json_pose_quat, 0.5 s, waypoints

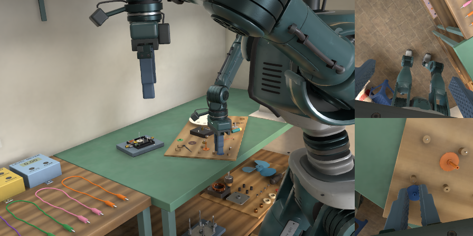R 189 -390 28, 0 0 -100, 22 -98 0, 16. L 392 141 410, 0 0 -100, 0 -100 0, 110. Base. Camera 352 837 571, -1 -95 -32, -100 3 -5
{"right": {"position": [0.189, -0.390, 0.028], "rotation": [0.001, -0.994, -0.110, 0.000], "gripper": 0.016}, "left": {"position": [0.392, 0.141, 0.410], "rotation": [0.000, 1.000, 0.000, 0.000], "gripper": 0.110}, "base": [0.000, 0.000, 0.000]}

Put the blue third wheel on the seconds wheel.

{"right": {"position": [0.189, -0.390, 0.023], "gripper": 0.013}, "left": {"position": [0.392, 0.140, 0.410]}}
